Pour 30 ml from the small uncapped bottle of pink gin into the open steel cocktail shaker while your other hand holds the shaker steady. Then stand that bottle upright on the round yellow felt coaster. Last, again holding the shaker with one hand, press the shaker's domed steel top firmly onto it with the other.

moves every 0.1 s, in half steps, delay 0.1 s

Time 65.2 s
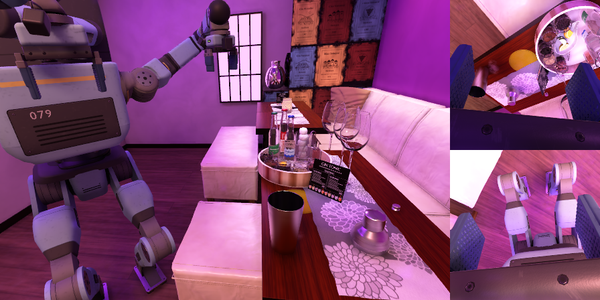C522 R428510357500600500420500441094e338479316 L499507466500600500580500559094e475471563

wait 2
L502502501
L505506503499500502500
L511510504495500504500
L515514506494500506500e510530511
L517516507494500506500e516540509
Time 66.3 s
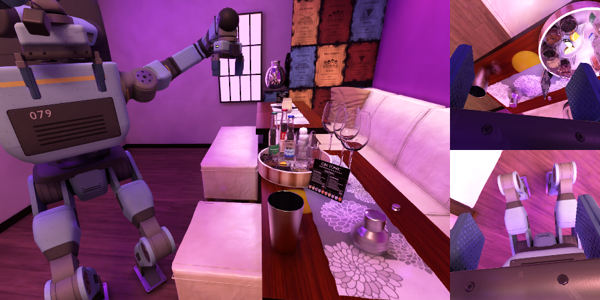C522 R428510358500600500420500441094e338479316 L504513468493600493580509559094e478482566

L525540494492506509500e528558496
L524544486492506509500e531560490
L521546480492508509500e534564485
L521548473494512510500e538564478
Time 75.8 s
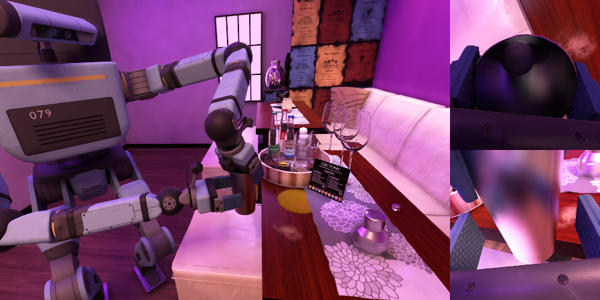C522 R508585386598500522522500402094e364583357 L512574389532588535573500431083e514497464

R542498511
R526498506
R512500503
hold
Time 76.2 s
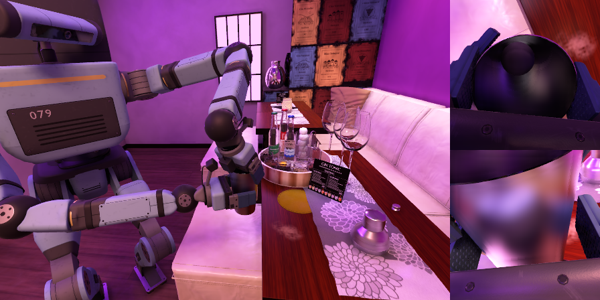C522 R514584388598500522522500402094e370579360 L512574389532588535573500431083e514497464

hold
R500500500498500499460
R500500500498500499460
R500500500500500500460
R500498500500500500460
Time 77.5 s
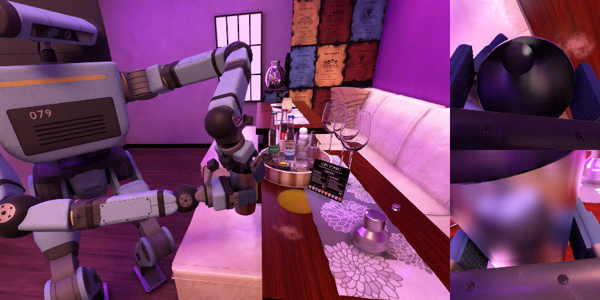C522 R514584388598500522522500402075e371579360 L512571389532588535573500431094e514496465

L500446500e496472511
L500450500e495472509
L500458500
L500476500
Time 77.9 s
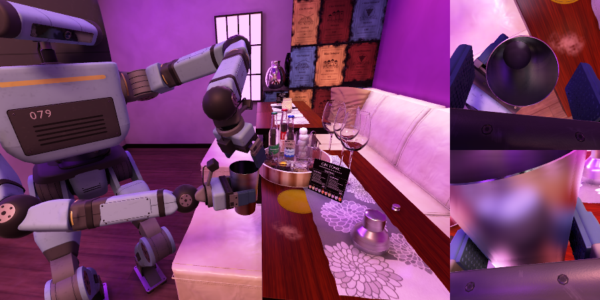C522 R514584388598500522522500402075e371579360 L512560389532588534573500431094e513491467

hold
hold
hold
L528498523501498498460
L558494548504494498460
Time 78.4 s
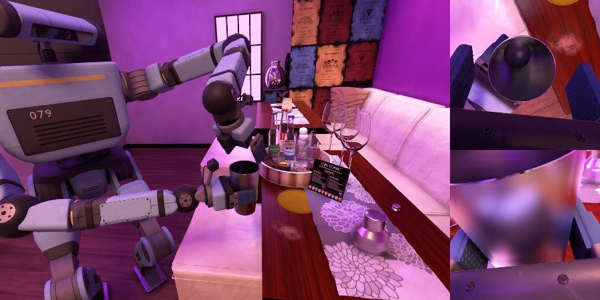C522 R514584388598500522522500402075e371579360 L512558389532588535573500431094e513490468

L578494564506490497460e509498556
L589492570507488495460e508498558
L592490572508488493500e508504562
L593490575508488493500e506506557
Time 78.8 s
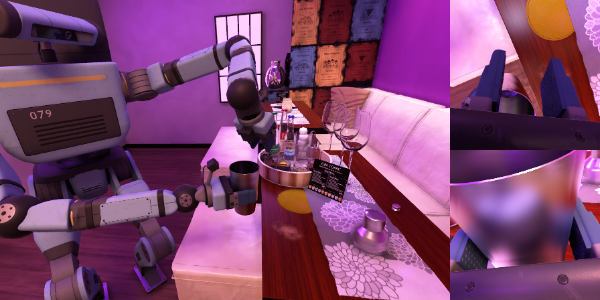C522 R514584388598500522522500402075e371579360 L528557402532586540577501436028e515490480

L593492575508488493500e504506553
L594490573507490492500e502506548
L593492575507490495500e502508545
L591494578507490495500e502508540
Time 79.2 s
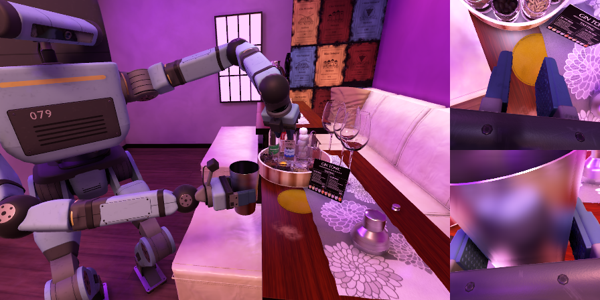C522 R514584388598500522522500402075e371579360 L551555420532581549583501444027e516492494

L588500579506490494500e500508539
L584504579506492494500e503524539
L574510576505494496500e504536541
L563516574504494498500e500526539
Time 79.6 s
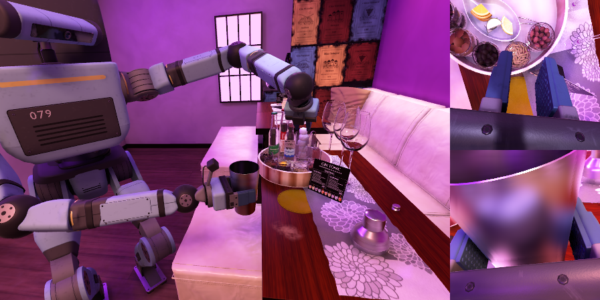C522 R514584388598500522522500402075e371579360 L570555438531578555587501450027e516497503

L553522572e498520538
L546526571502500497500e499536546
L543532574
L541536573
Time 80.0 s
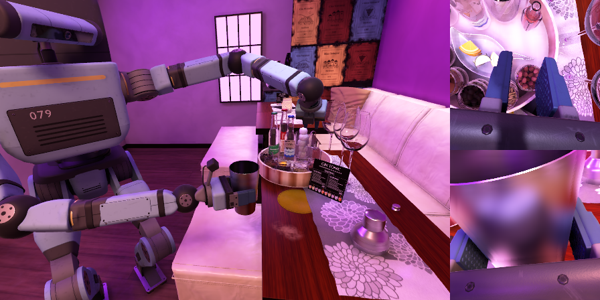C522 R514584388598500522522500402075e371579360 L582560455530577557588501452027e516504512

L535532562
L528524551e496522527
L515514530e497518517
Le499508506
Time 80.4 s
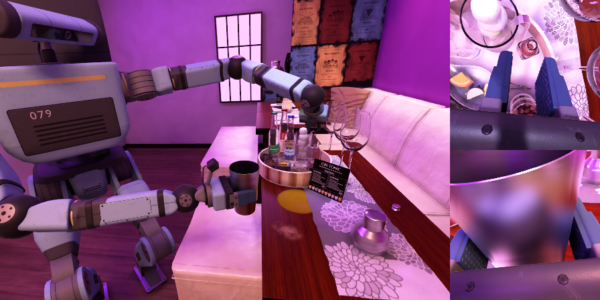C522 R514584388598500522522500402075e371579360 L588566466531576557588501452027e515507517

hold
hold
L500500500
hold
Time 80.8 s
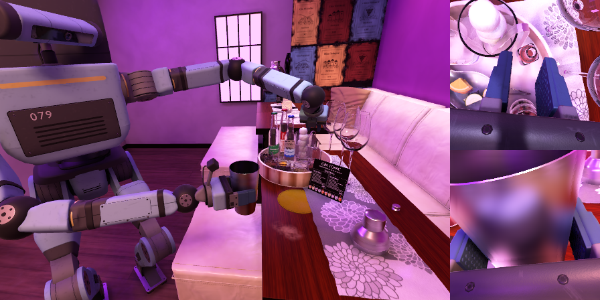C522 R514584388598500522522500402075e371580360 L589567468531576557588500452027e515508518

L504504500
L511512497
L516518496
L516520496
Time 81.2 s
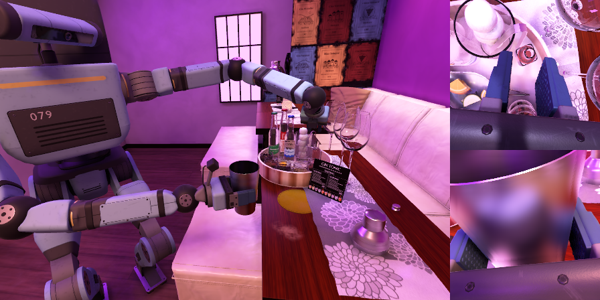C522 R514584388598500522522500402075e371580360 L591569467531576557588500452027e516509516

L513526498
L508540502
L504554505
L503562506
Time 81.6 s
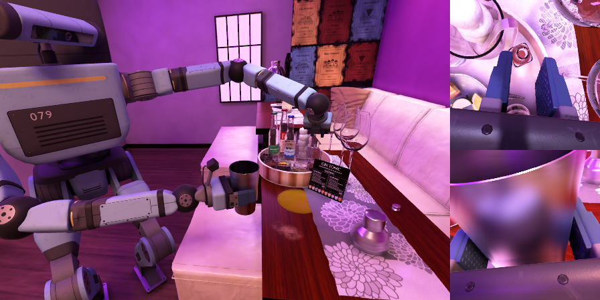C522 R514584388598500522522500402075e371580360 L593575467531576557588500452027e516510513

L505556507
L505540507
L503528506
L503524506
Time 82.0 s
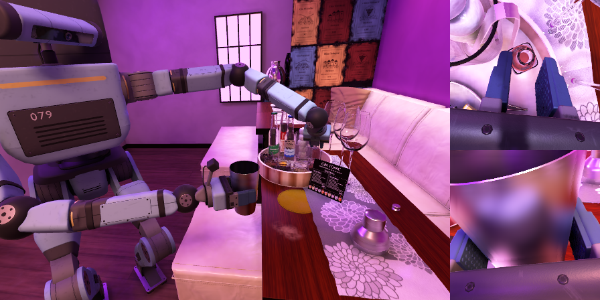C522 R514584388598500522522500402075e371580360 L594587469531576557588500452027e517514511

L501518505
hold
hold
L500498500500500500473
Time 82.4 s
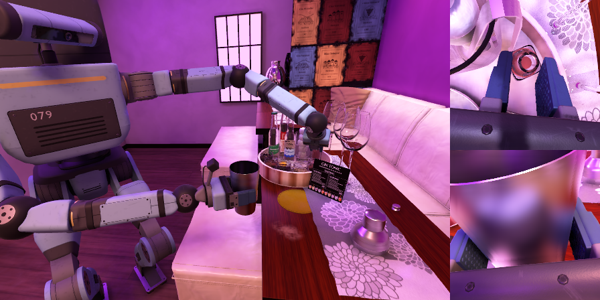C522 R514584388598500522522500402075e371580360 L595591470531576557588500452027e517516510

hold
hold
hold
hold
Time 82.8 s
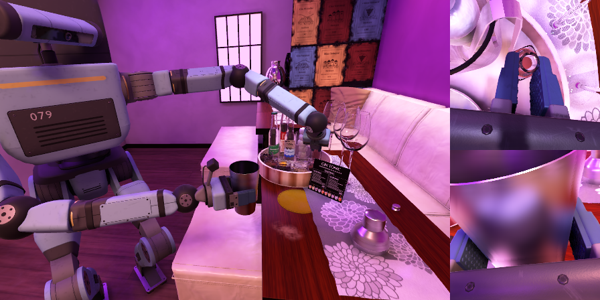C522 R514584388598500522522500402075e371580360 L595590470531576557588500452015e517516510

hold
L499482497
L497464494
L493450489
L490442485
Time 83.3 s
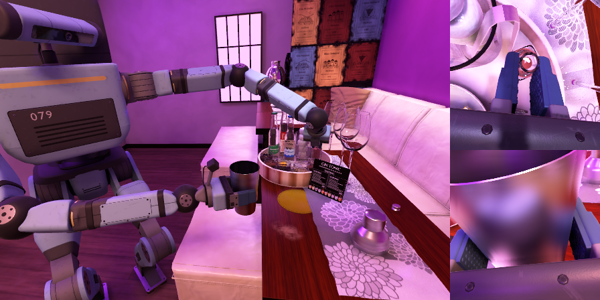C522 R514584388598500522522500402075e371580360 L594585469531576557588500452015e517515511

L487432479
L481424468
L475422455499500502500
L469428442496502502500e501474487
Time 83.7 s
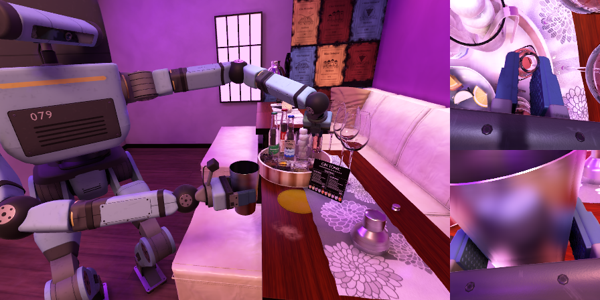C522 R514584388598500522522500402075e371580360 L591570463531577556588500452015e516511513

L461438424494504503500e501472478
L450448411490506506500e503472467
L438456404485508510500
L430462406482510515500
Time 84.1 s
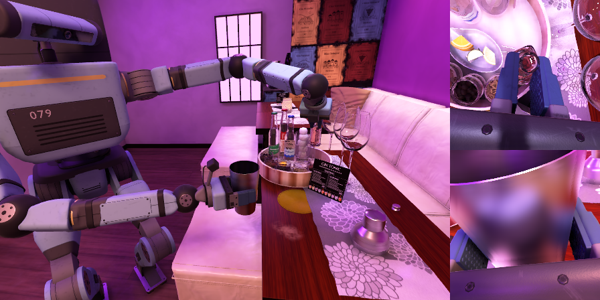C522 R514585388598500522522500402075e371579360 L581557445530581550586500448015e517505508

L420468411478510517500
L409474417475510520500e500492493
L402478422470512524500e499490497
L398478424469512526500
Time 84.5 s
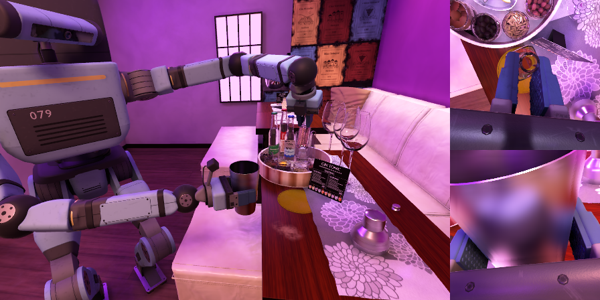C522 R515584388598500522522500402075e371579360 L562550426522592532581502441015e517503504

L394480427468510527500
L395482430468510527500
L395482430468512527500e500500496
L396480428467512529500e501498491
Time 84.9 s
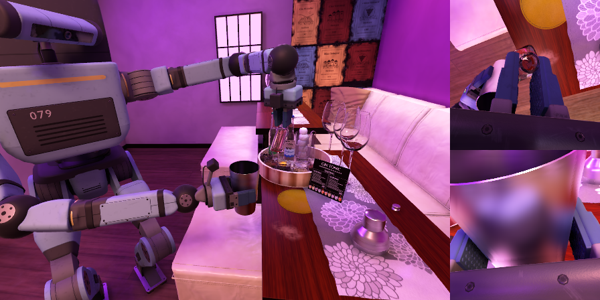C522 R514584388598500522522500402075e371579360 L540546410504600508575502434015e517503504

L401488431469508526500e503506488
L411502434472506523500e504512481
L426514441476504521500e504516481
L441520447480502518500e503514479
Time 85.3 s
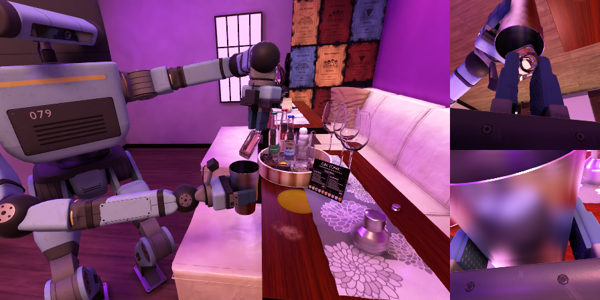C522 R514584388598500522522500402075e371579360 L519544395486598487570500429015e518504501

L448526451483502518500e503514479
L451528453485500517500
L457528459487500514500
L466522466489500510500
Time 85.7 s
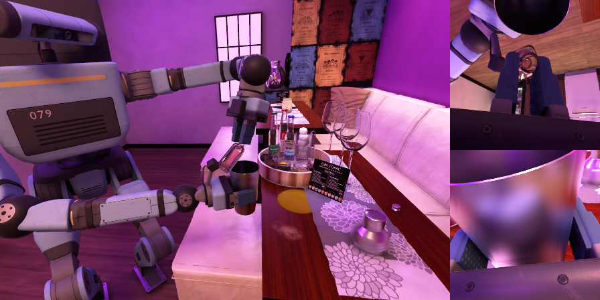C522 R514584388598500522522500402075e371579360 L506550383473593475570500428015e519508495

L481512482
L494504494496498502500
hold
hold
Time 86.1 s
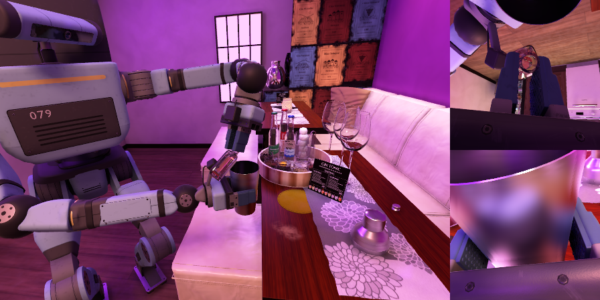C522 R514584388598500522522500402075e371579360 L504552380471591472570500429015e519509493

hold
hold
hold
hold
